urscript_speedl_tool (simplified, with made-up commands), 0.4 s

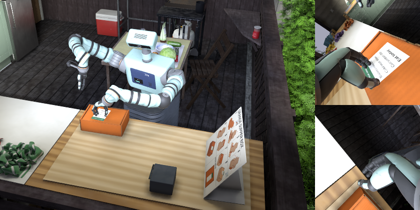R -430 1092 1762, -13 81 -57, 5 58 81, 17, tips 13 25 104, 18 54 105, 3 55 105. L -279 1150 1578, 2 100 5, 95 0 -30, 40, tips 13 -14 105, 18 -65 105, 3 -68 107. Base. Camera 1263, 2 56 83, 100 -4 0

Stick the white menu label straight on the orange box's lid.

right: speedl(in_tool([0.001, 0.001, 0.000, 0.00, 0.00, 0.00]), a=5)
right: rq_move(201)
right: set_thumb([0.000, 0.000, 0.000])
right: set_index([0.000, 0.000, 0.000])
right: set_middle([0.000, 0.000, 0.000])
left: speedl(in_tool([-0.017, -0.032, 0.032, 0.01, -0.11, -0.24]), a=5)
left: rq_move(135)
left: set_thumb([-0.002, 0.001, -0.002])
left: set_index([0.000, 0.003, 0.000])
left: set_middle([0.003, 0.003, -0.002])
set_base([0.000, 0.000, 0.000])
